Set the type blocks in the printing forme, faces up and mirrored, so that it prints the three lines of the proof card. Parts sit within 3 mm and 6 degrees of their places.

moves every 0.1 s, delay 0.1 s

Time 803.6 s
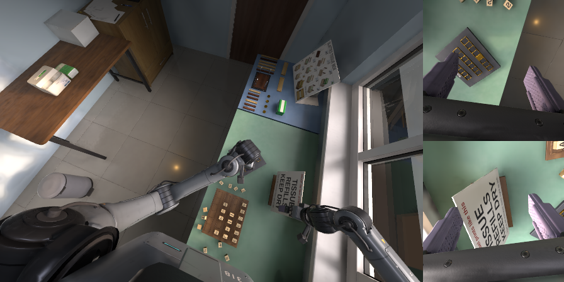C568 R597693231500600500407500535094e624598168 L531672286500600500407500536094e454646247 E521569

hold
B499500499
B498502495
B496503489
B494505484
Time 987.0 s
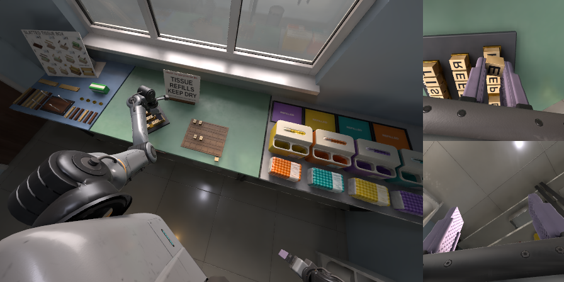C566 R584694189500600500430500571094e582598121 L406699382500600500535500406023e422640298 E545566

L440500510500490500500
L443500509500490501500
L448499508501491501500
L458500507501493500500
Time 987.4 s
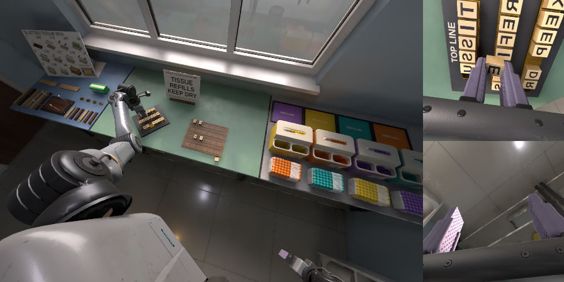C566 R584694189500600500430500571094e582598121 L381699386500600500549500413023e408633304 E545566

L470502505500495500500e478483510
L483504503500497501500e486488506
L492505501
L498505499
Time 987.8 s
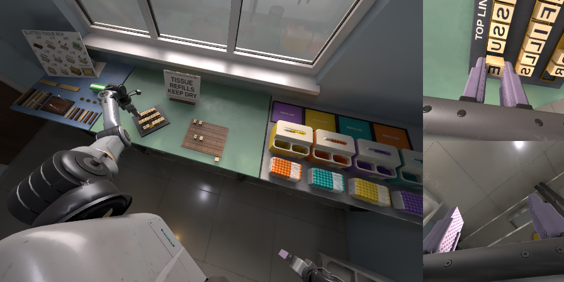C566 R584694189500600500430500571094e582598121 L372700388500600500553500415023e401627307 E545566

hold
hold
hold
L501509500
L501517501
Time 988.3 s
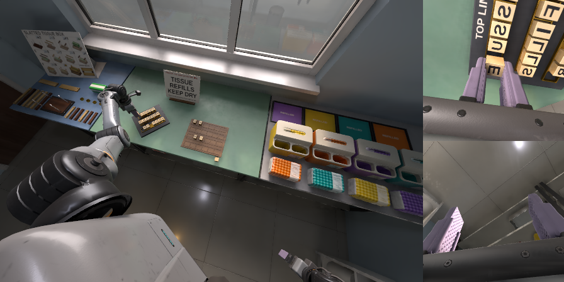C566 R584694189500600500430500571094e582598121 L372701388500600500553500415023e401627308 E545566

L501516501
L500511501
L500506500
hold
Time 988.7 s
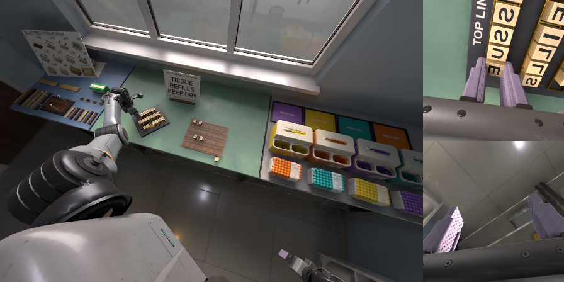C566 R584694189500600500430500571094e582598121 L372708388500600500553500415023e400625309 E545566

hold
L500500500500500500513
hold
hold
hold
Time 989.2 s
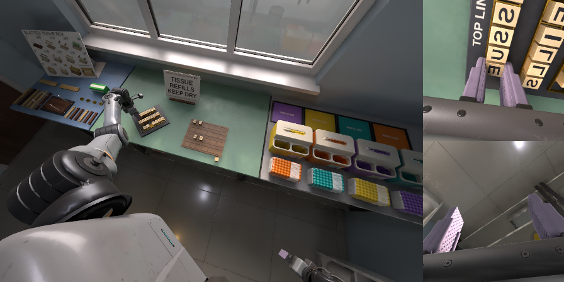C566 R584694189500600500430500571094e582598121 L372708388500600500553500415031e400625309 E545566

hold
hold
L500494500
L500483500
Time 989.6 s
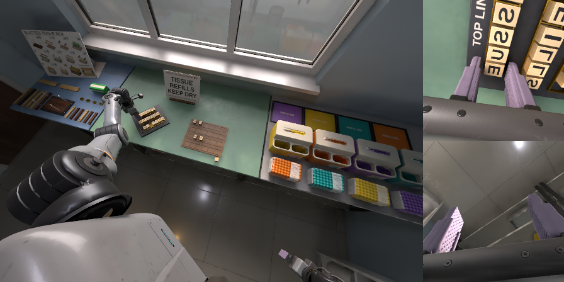C566 R584694189500600500430500571094e582598121 L372706388500600500553500415036e401626308 E545566

L505477497502503499500
L514479492504507499500
L525488485508512499500
L536496478512517499500
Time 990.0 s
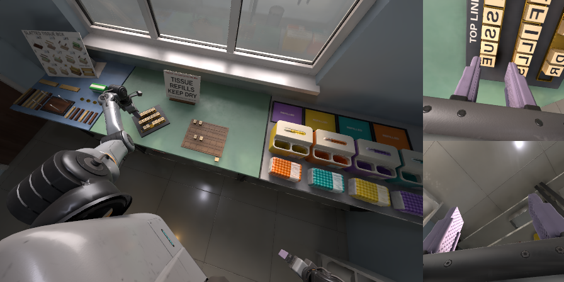C566 R584694189500600500430500571094e582598121 L378698385501600508544506411036e407635300 E545566

L544500472514521500500e535534456
L549501470516524501500
L550501470516525503500
L551502469516525505500
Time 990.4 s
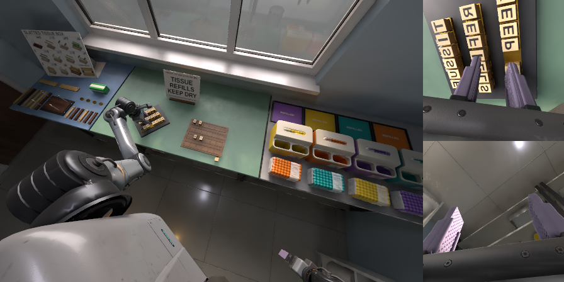C566 R584694189500600500430500571094e582598121 L401697370505594533506532406036e421648278 E545566

L553502468516525506500
L553501468515524507500
L554500469515524508500
L554500469515524509500
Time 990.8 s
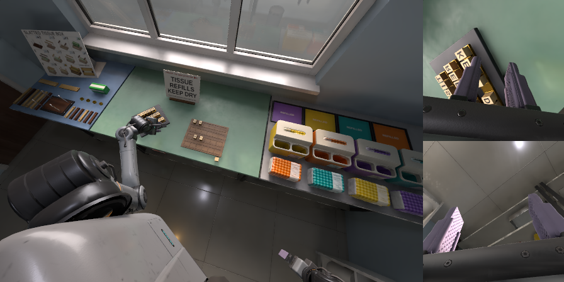C566 R584694189500600500430500571094e582598121 L421697358509587548473549417036e417650245 E545566

L554501469515523510500
L554501468515522512500e479480454
L553500468514521513500e484483465
L551500468513520514500e495488474
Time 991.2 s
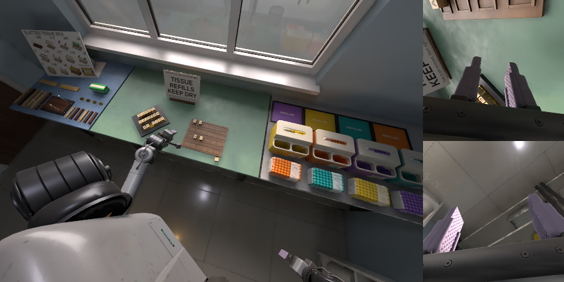C566 R584694189500600500430500571094e582598121 L447697342513576564436556447036e409642225 E545566

L552500468512519515500e504492481
L552500468511518517500
L552500469511518517500e513499492
L552501470510518518500e507503502
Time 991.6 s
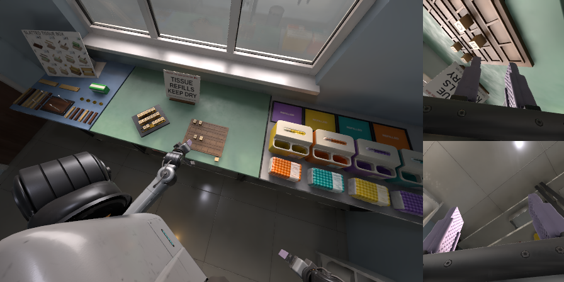C566 R584694189500600500430500571094e582598121 L468697330515568571415545474036e412640218 E545566

L551501469509517519500e512505504
L551500469508517519500e514508509
L551500470507516518500e517510512
L547500473506515517500e519511516
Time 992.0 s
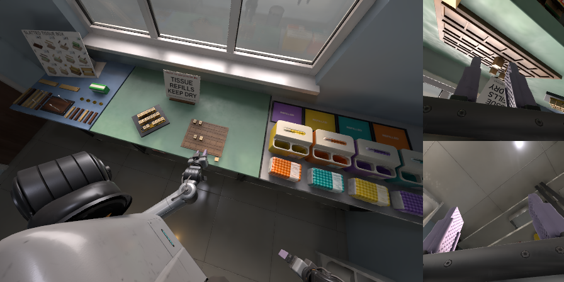C566 R584694189500600500430500571094e582598121 L490698316515563576402521503036e418643222 E545566

L540501476505513515500e520508512
L530503482503510512500e518506508
L520506487502506508500e513506510
L510508494501503504500e505505511
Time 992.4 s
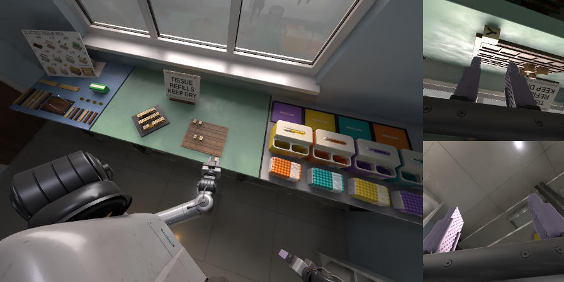C566 R584694189500600500430500571094e582598121 L504699307516561577402502519036e425646227 E545566

L504507499e501503508
hold
hold
hold
L500505498493502502500
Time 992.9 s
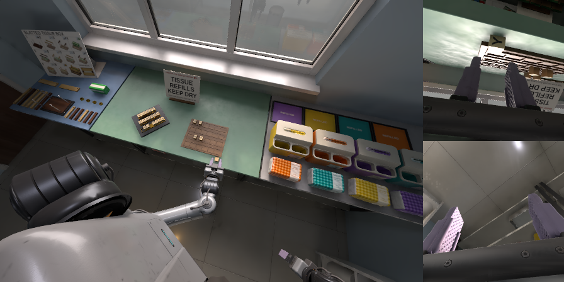C566 R584694189500600500430500571094e582598121 L505701307516561577402501520036e425647229 E545566

L500509497487503504500
L501513501491502503500
L502516505
L501515506499500500500
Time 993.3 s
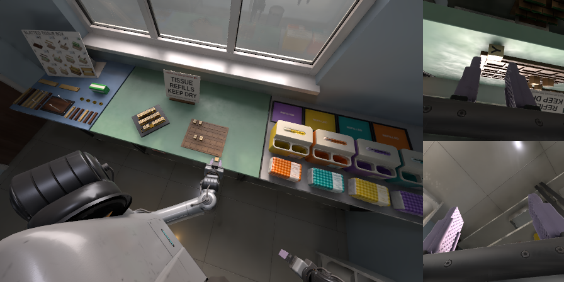C566 R584694189500600500430500571094e582598121 L506705307515571569403499523036e427648230 E545566

L500510505
L500505502
hold
hold
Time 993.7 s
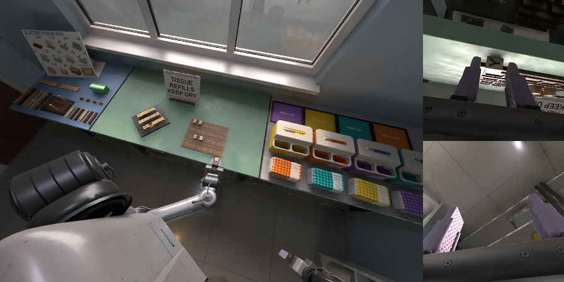C566 R584694189500600500430500571094e582598121 L506709308515571568403499522036e428648231 E545566

L500500500500500500464
hold
hold
hold
hold
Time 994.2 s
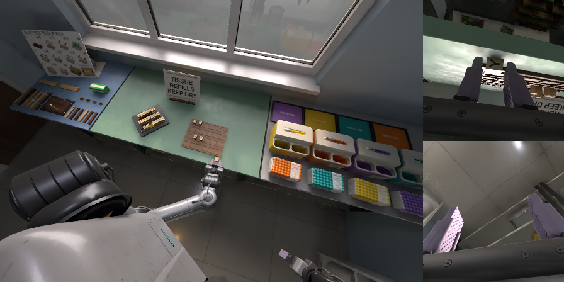C566 R584694189500600500430500571094e582598121 L506709308515571568403499523023e428648231 E545566

hold
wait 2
L500488500
L500477500
L500474500
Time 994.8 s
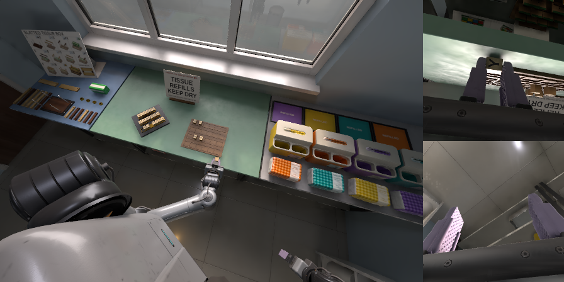C566 R584694189500600500430500571094e582598121 L506705308516571568403499523023e427648230 E545566

L500476502500499499500
L495482509499495495500
L489489519498490490500
L482495531496484483500e489501508
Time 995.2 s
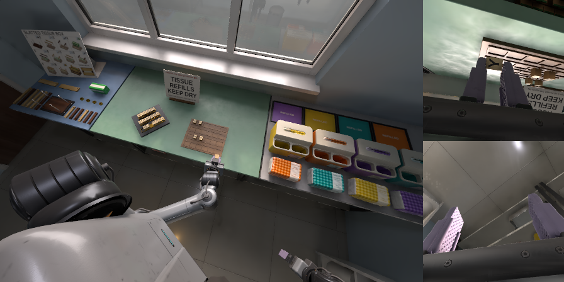C566 R584694189500600500430500571094e582598121 L504696311516571568402505517023e427647230 E545566

L476498540494479478500
L473499546493477474500
L472500549492476471500
L471500550490476469500
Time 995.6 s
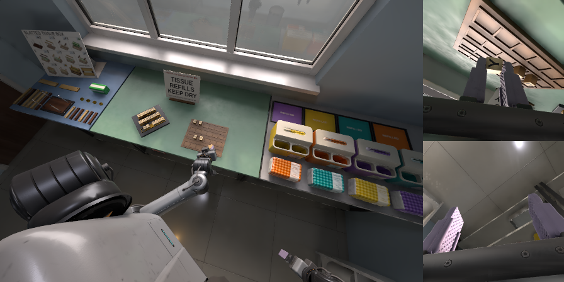C566 R584694189500600500430500571094e582598121 L494696330519572567410539483023e422648234 E545566

L471499549489476469500
L472499548488477470500
L473500547487478469500
L472500547486478469500
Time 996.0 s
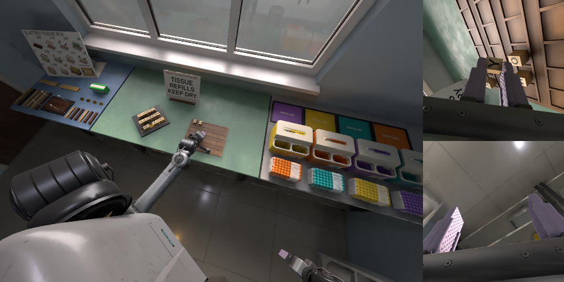C566 R584694189500600500430500571094e582598121 L481695352529573563448567446023e428649237 E545566

L472501545484479470500
L474501544482480470500
L475500544481481470500
L474500544480482471500e512496570
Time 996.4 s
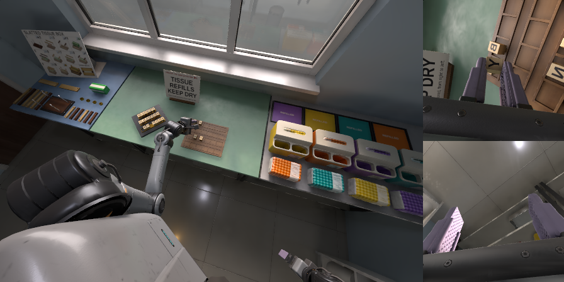C566 R584694189500600500430500571094e582598121 L469696372543571556501561421023e442651258 E545566

L474500542478482471500e500491573
L475499539478484473500
L479500536480487476500
L484505528483490481500
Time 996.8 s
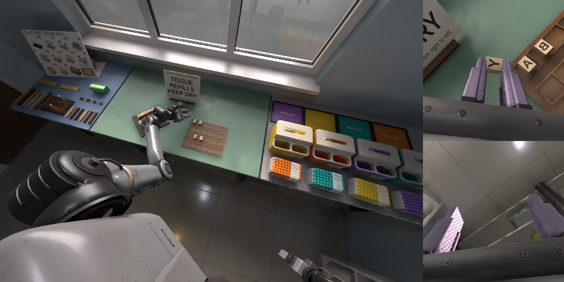C566 R584694189500600500430500571094e582598121 L458696390560565546542524412023e439645289 E545566

L488510519487493487500
L493519510492496493500
L497523505496498497500
L499516501499499499500
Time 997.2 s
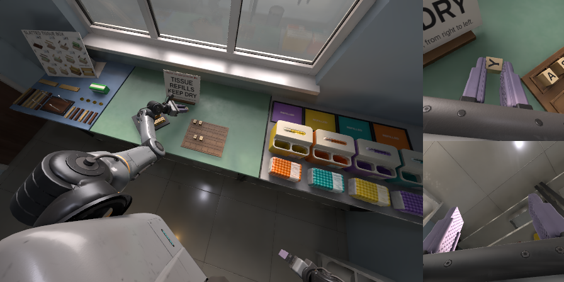C566 R584694189500600500430500571094e582598121 L454703398567561541552500415023e431640300 E545566

hold
hold
hold
L500508500
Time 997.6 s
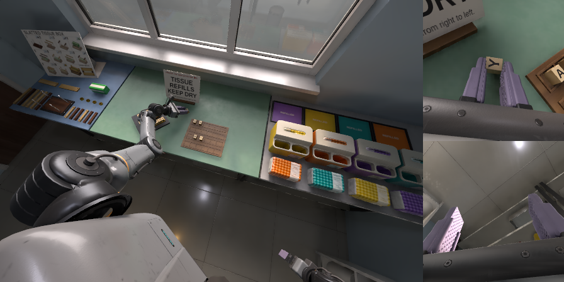C566 R584694189500600500430500571094e582598121 L454704398567561541552500415023e431640300 E545566

L500516500
L500514500
L499508500
L499508499
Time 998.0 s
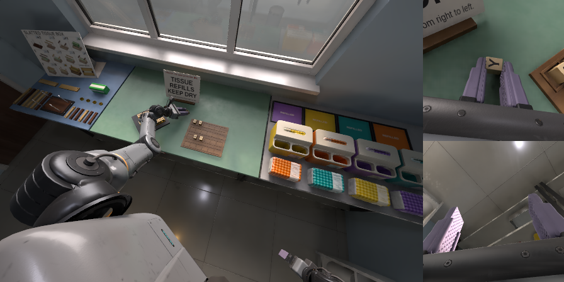C566 R584694190500600500430500571094e582598121 L454708398568560542552500415023e429638302 E545566

hold
hold
L499507498499499502513
hold
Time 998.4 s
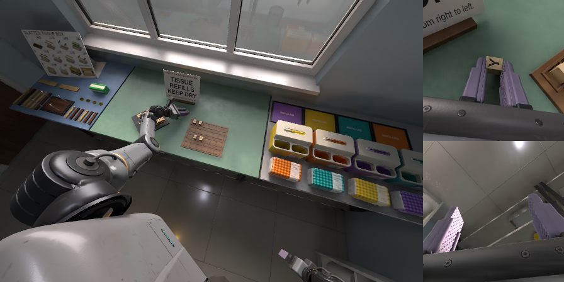C566 R584694189500600500430500571094e582598121 L454708398568560542552500415023e429639302 E545566

hold
hold
hold
hold
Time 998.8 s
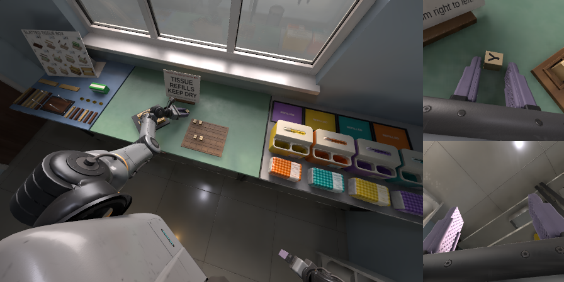C566 R584694189500600500430500571094e582598121 L454710398567561542553500415036e429639302 E545566

L500493501
L500482500
L500478500497500503500
L500480500493500509500
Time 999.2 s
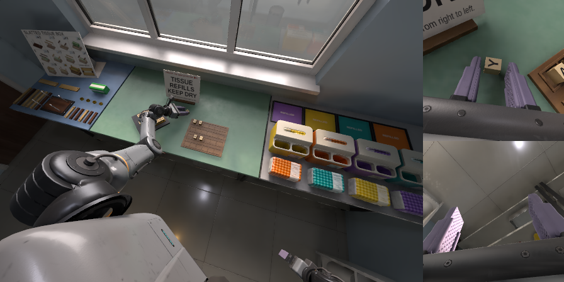C566 R584694189500600500430500571094e582598121 L454704398566564541553500415036e432640300 E545566

L500487501489500518500
L500495500484500526500e520499500
L500498500481500531500e515495506
L502498500480501532500
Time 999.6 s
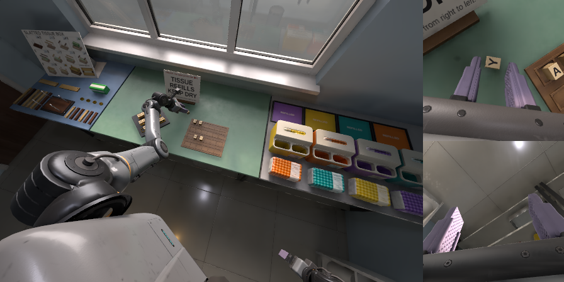C566 R584694189500600500430500571094e582598121 L454700398537590523553500415036e439639300 E545566

L500500500482500529500e494486523
L498502500485499523500
L499504498490500516500
L498505499495500509500
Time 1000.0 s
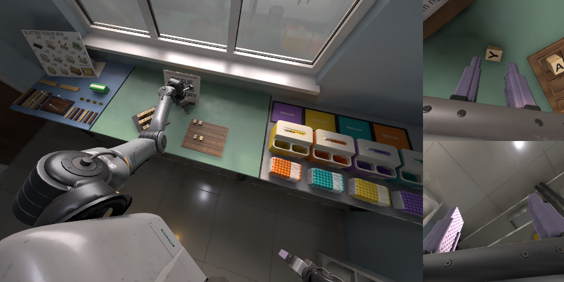C566 R584694189500600500430500571094e582598121 L454701398503600502553500415036e437633310 E545566

L499505499
hold
hold
hold
L503509502
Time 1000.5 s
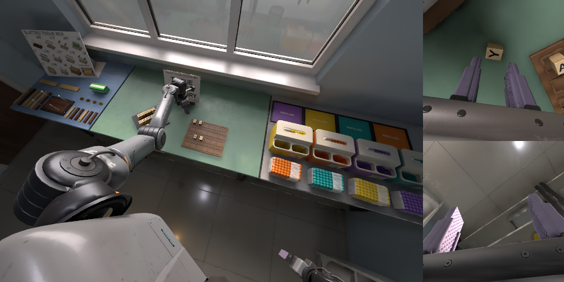C566 R584694189500600500430500571094e582598121 L454702398500600500553500415036e437632311 E545566

L505517504
L503516503
L501512501
L499510500
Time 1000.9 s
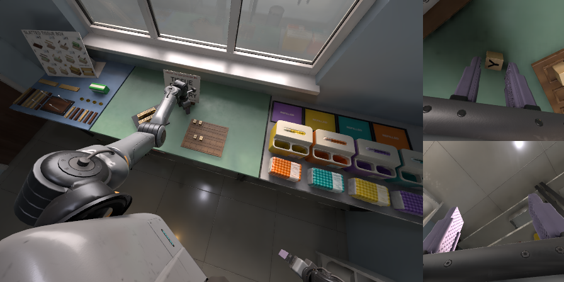C566 R584694189500600500430500571094e582598121 L455708399500600500553500415036e437629314 E545566

L500506500
L500502500
L500501500
hold
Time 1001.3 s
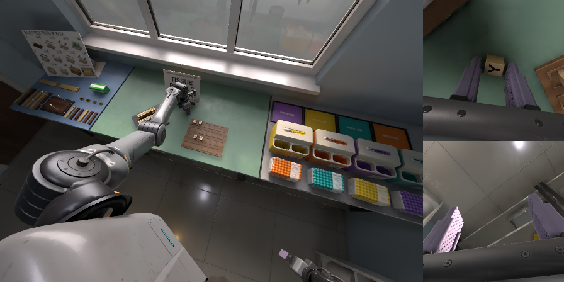C566 R584694189500600500430500571094e582598121 L455710399500600500553500415036e437629315 E545566

L500500501500500500464
hold
hold
L500500499
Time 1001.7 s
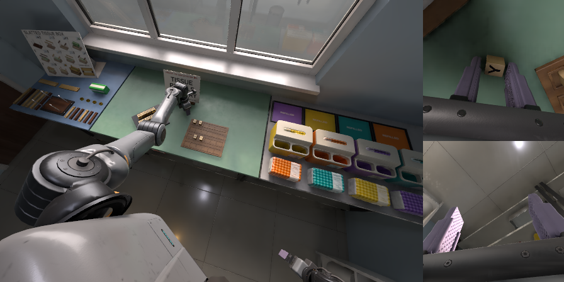C566 R584694189500600500430500571094e582598121 L455710399500600500553500415028e437628315 E545566

hold
hold
hold
hold
L501489500
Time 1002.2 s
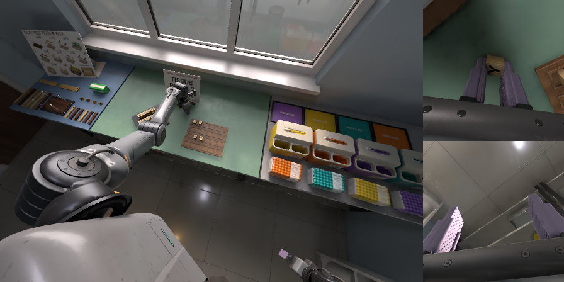C566 R584694189500600500430500571094e582598121 L455710399500600500553500415023e437629315 E545566

L500478500
L500477500
L499482499
L492486496
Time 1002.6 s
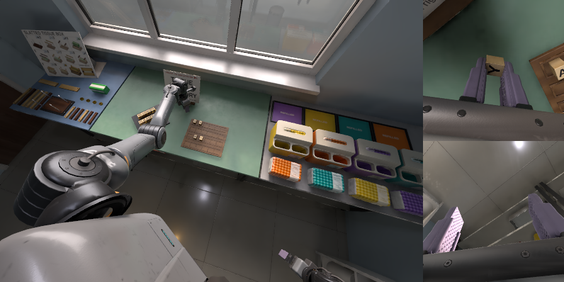C566 R584694189500600500430500571094e582598121 L455701399500600500553500415023e437631312 E545566

L482490491
L470496484
L462500479
L455501477
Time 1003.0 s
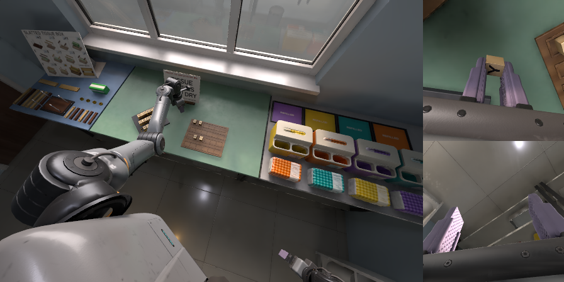C566 R584694189500600500430500571094e582598121 L443698392500600500553500415023e434638304 E545566

L452500475
L451500475
L451501475
L452500475
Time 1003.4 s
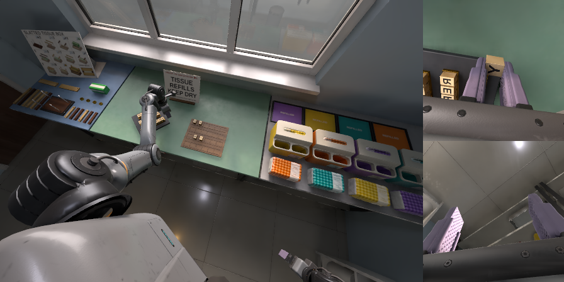C566 R584694189500600500430500571094e582598121 L421699381501600500553500415023e429644293 E545566

L452500475
L451500475
L451500475
L454500477e491501493
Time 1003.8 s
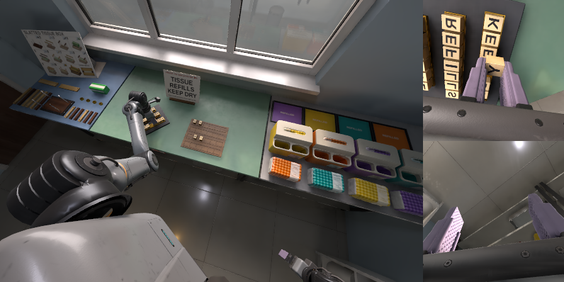C566 R584694189500600500430500571094e582598121 L399698370501600500553500415023e426646286 E545566

L459501479e490500496
L467501483e491500496
L476502487e493501497
L486504493
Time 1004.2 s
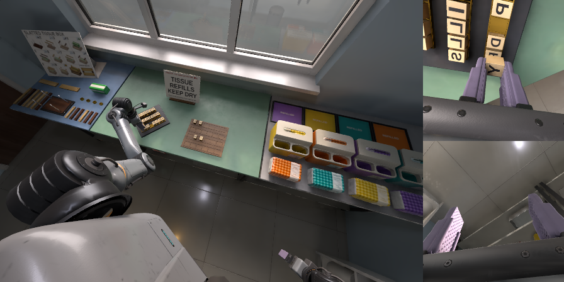C566 R584694189500600500430500571094e582598121 L384699362500600500553500415023e423646285 E545566

L494505497
L498503499
hold
hold
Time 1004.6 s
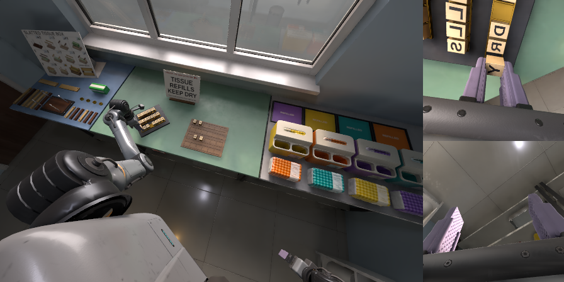C566 R584694189500600500430500571094e582598121 L382700362500600500553500415023e421646284 E545566

L501509501
L501517500500499500500
L500516499
L500512500
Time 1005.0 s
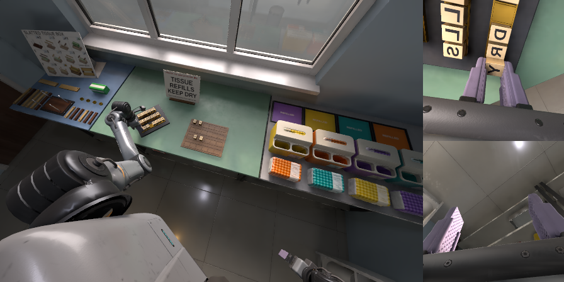C566 R584694189500600500430500571094e582598121 L382706361500600500554500416023e419646283 E545566

L500506501
hold
hold
L500500500500500500513
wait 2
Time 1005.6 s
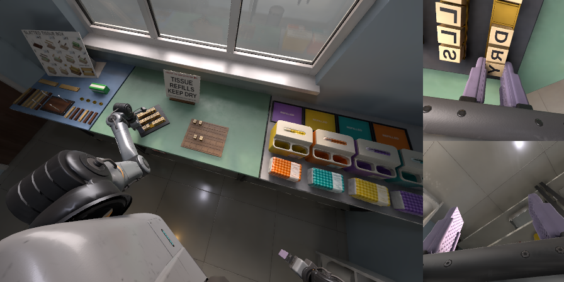C566 R584694189500600500430500571094e582598121 L382707362500600500554500416023e418646282 E545566

hold
hold
hold
L500494500
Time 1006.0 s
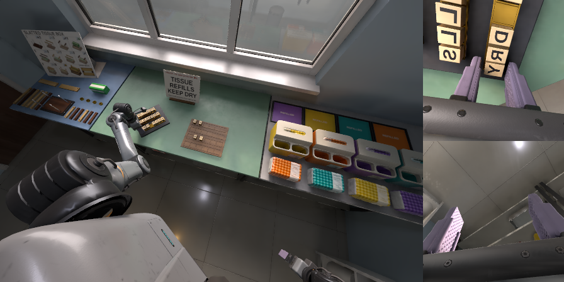C566 R584694189500600500430500571094e582598121 L382707362500600500554500416036e418646282 E545566

L500484500
L500476500502500501500
L498473499505500503500
L493473495507500504500
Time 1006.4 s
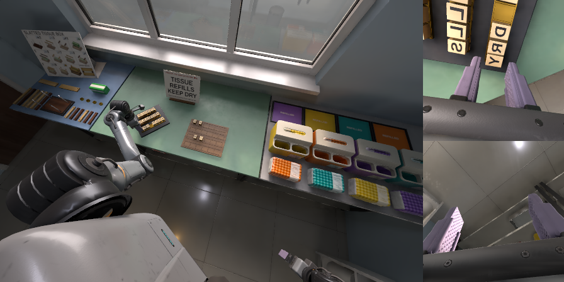C566 R584694189500600500430500571094e582598121 L382698362498600504553504416036e423647282 E545566

L487474490507500504500
L480477483508500504500
L473481476508500503500e514503494
L468485469506500503500e513501499
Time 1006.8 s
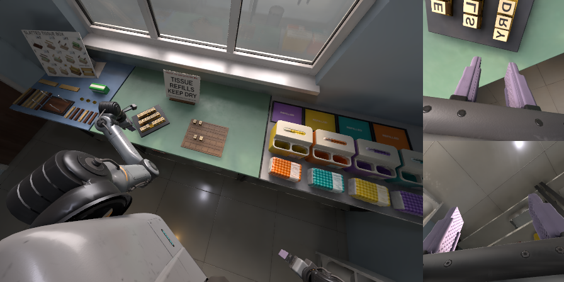C566 R584694189500600500430500571094e582598121 L373687354493598516553518417036e429649278 E545566

L466488467504500503500
L467490467503500502500
L470493469502500501500
L475495476501500501500
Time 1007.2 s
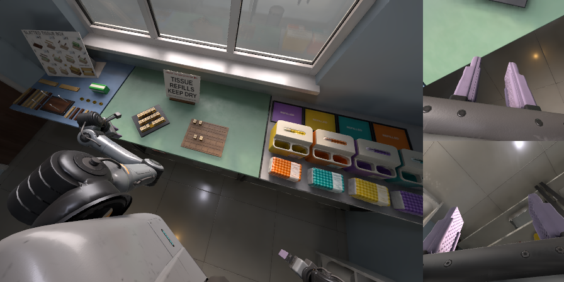C566 R584694189500600500430500571094e582598121 L359683340490597522552524418036e433648281 E545566

L482497483
L490499490
L496500496
hold
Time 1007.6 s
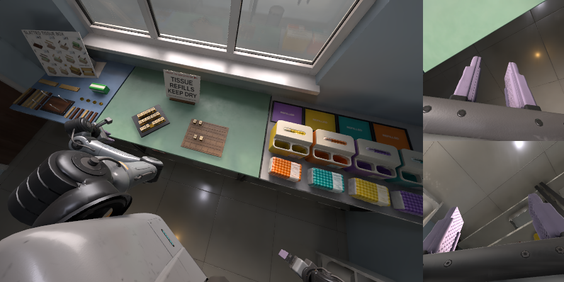C566 R584694189500600500430500571094e582598121 L354682335489597522552524418036e432648282 E545566

hold
hold
hold
hold
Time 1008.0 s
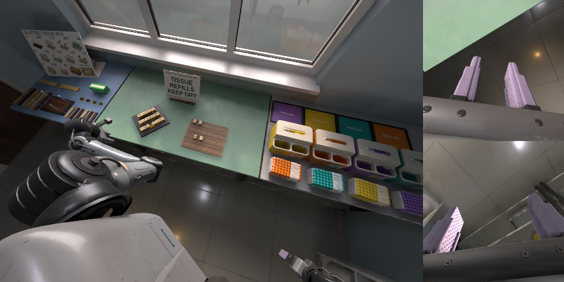C566 R584694189500600500430500571094e582598121 L354682335489597522552524418036e432648282 E545566

hold
hold
hold
hold
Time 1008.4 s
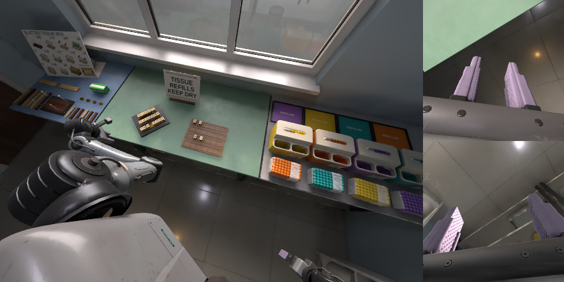C566 R584694189500600500430500571094e582598121 L354682335489597522552524418036e432648282 E545566

done
